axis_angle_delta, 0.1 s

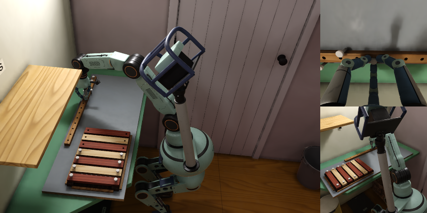R 515 -215 56, 0 0 -100, 58 82 0, 14, tips 0 -15 147, 13 8 147, -13 7 147. Base. Camera 182 1256 1262, -7 -76 -65, -100 3 6

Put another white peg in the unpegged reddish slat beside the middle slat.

position: 0.0 0.0 0.0; gripper: 0.0; thumb: 0.0 0.5 -0.3; index: -0.8 -0.5 -0.5; middle: 0.8 -0.4 -0.5
base: 0.0 0.0 0.0
